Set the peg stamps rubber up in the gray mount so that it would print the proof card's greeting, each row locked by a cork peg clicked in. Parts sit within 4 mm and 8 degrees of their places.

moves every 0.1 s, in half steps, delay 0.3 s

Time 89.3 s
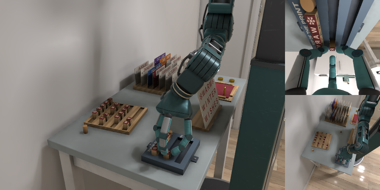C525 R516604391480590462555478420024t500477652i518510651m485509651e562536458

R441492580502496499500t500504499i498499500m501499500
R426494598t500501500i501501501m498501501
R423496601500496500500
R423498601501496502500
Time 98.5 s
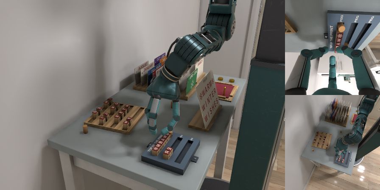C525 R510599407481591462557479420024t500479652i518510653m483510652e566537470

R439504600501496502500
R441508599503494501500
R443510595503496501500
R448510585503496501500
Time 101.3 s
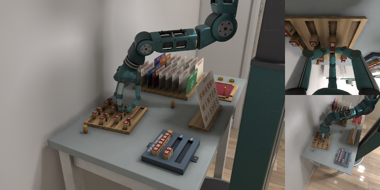C525 R482606454485591462564480426016t500483652i514508652m488507651e567537470

R500488500i496497499m499501501
R500474500i497497499m501499500
R499460498
R505460489
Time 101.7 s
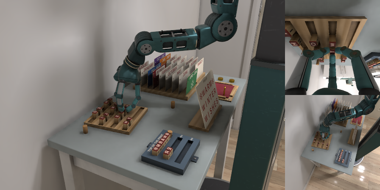C525 R482605455485591462564479426015t500483652i514508652m488507651e567537470

R520472472
R538484446498504501500
R558488414498506501500t500502499i498498498m499501500
R571490393498506501500
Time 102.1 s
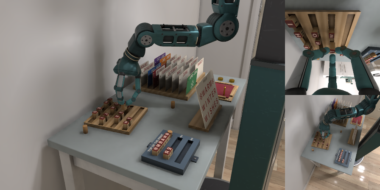C525 R483598453485591462564480426014t500483652i514508653m489506651e568537470

R573494386497508499500t500501499
R575498385497508499500t500503499i497498499
R573500386497506499500i497497499m501499500
R573504389497506499500
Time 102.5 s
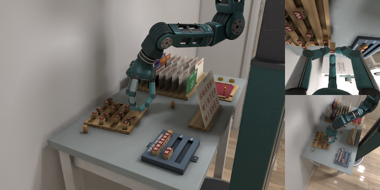C525 R494595437483591463561480423015t500483652i514508652m489507651e574537474

R568506397497506499500i496497498
R556508415497504499500
R538510441498504497500
R521508467
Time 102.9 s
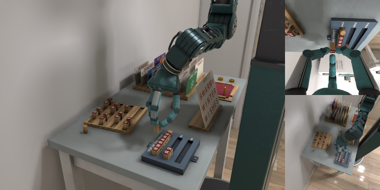C525 R510595412479591463556480420015t500483652i514508652m489506651e569537474

R508504487499500498500
hold
hold
R500512500
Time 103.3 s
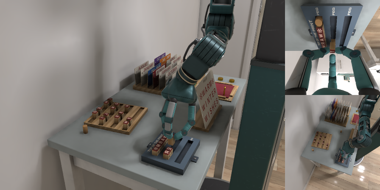C525 R520597398479590463554479418014t500483652i514508652m489506651e565537467

R500524500500498500500
R500524500
R500518500
R500514500
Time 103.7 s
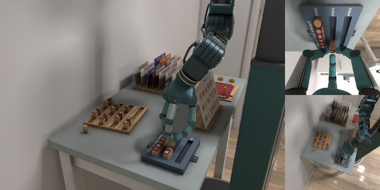C525 R520598398479590462554479419014t500483652i514508652m489506651e565537467

R500512500
R500512500
R501510497
R499508496
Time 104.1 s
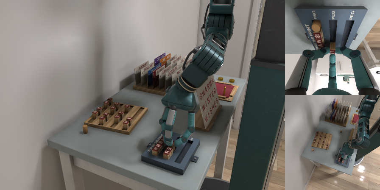C525 R520603398479590462555479419014t500483652i514508652m489506651e565537467

R497506495
R498502497
hold
hold
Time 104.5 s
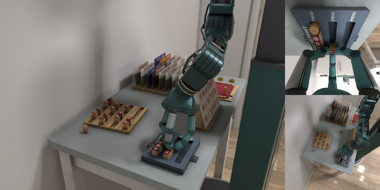C525 R519605398479590462555479419014t500483652i514508652m489506651e565537466

Ri498498499
Rt500501500i499499500
Rt500499500i501500500
Rt500498500i501501500m499501500
Rt500498500i502501500m498501500
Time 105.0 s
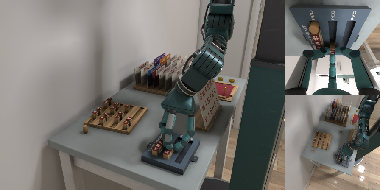C525 R519605397479590462555479419014t500483652i514508652m490506651e565537465

Rt500497500i502501500m497502500
hold
hold
Rt500496500i502501499m498501500
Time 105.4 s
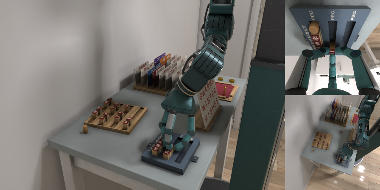C525 R519605397479590462555479419017t500481652i516509653m489507651e565537465

R500500500t500495500
R500498500i501501500
R500492500t500496501
R500488500
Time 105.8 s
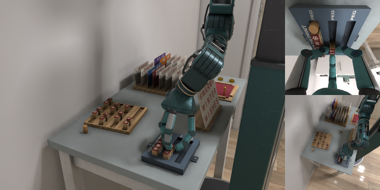C525 R519605397479590462555479419021t500480652i518510652m486508651e565537465

R500480500
R499474503t500500501i499500500m497502502
R488480518t500501500i498499499m499500501
R471488536500498500500t500503499i496498498m501499500
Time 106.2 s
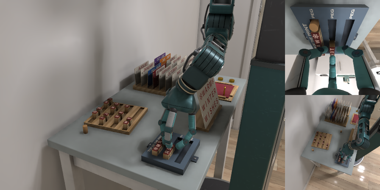C525 R519604397479590462555479419025t500476652i519511652m485508651e565537465

R448492563502496499500t500501500i500500501m499501501
R429492588502496499500t500503499i497498499m502499499
R421496601500494500500m502499499
R422498603501494502500t500499500i501500500m499501500
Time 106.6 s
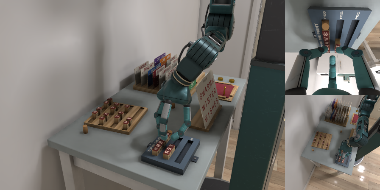C525 R515599403480590462555479420023t500477652i516509651m485509652e566537468

R421500601503496501500t500501501m497502501
R421502601503496501500
R419504602501494502500
R421508601503494501500
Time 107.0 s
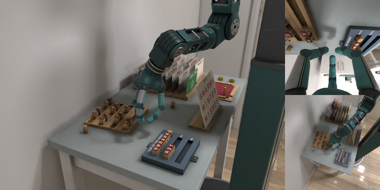C525 R498598424483591462559478422021t500478652i516509651m485509651e570537473

R423508594503496501500
R433510583
R452510561503498501500
R469508537
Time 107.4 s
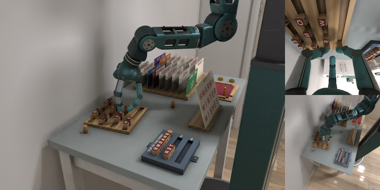C525 R481599446485591462562479424024t500480653i517510652m483510652e566537470

R485504517
hold
hold
hold
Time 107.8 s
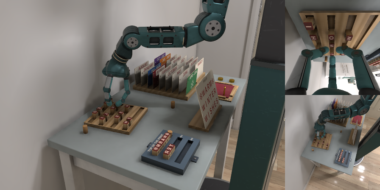C525 R472601458485591462563479425024t500480653i517510652m483510652e557537469

R501510502
R501520502
R501520502
R500514500
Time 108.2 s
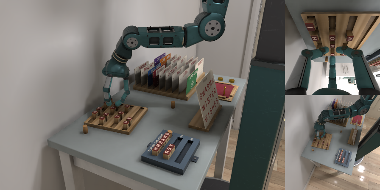C525 R472602458485591462563480425024t500480653i517510652m482510652e557537469

R500510500
R500506500t500503500i499499501m502499501
Rt500502499i498499499m502499499
Rt500504498i496498498m504497498
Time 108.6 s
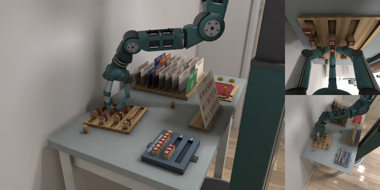C525 R472606458485591462563479425024t500480653i517510652m482510652e556537470

Rt500501500i499500500m501499500
Rt500503499i497498499m504498499
hold
hold
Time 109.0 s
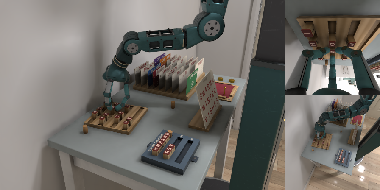C525 R472606458485591462563480425018t500482652i515509651m485509651e556536469

hold
R500490500i497498499
R500476500
R500466500
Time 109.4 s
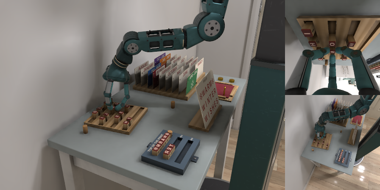C525 R472606458485591462563480425016t500483652i515509652m488507651e556536469

R502460496
R515470483
R532484465498502501500
R554490437498504501500
